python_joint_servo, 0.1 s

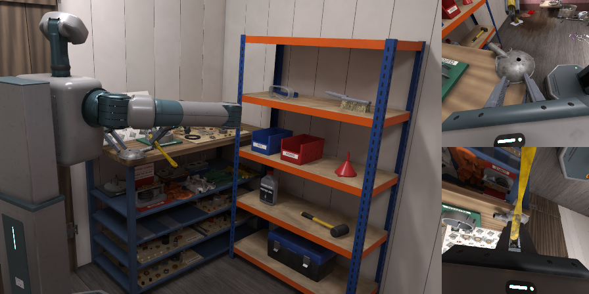R joints 84 37 -93 108 -79 43 -26, 573 21 971, 1 71 -71, -100 1 0, 21. L joints 86 63 -110 104 -48 39 -73, 566 236 891, 10 -73 -67, -99 -13 0, 47. Torso joints 710. Base. Camera -823 -1152 1470, 84 47 -28, 50 -86 4
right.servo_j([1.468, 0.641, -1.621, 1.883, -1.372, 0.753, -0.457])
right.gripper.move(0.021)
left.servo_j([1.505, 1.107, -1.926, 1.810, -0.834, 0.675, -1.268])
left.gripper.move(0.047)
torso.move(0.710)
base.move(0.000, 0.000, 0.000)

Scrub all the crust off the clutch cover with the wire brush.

right.servo_j([1.468, 0.639, -1.620, 1.878, -1.367, 0.756, -0.460])
right.gripper.move(0.000)
left.servo_j([1.499, 1.097, -1.936, 1.804, -0.847, 0.671, -1.264])
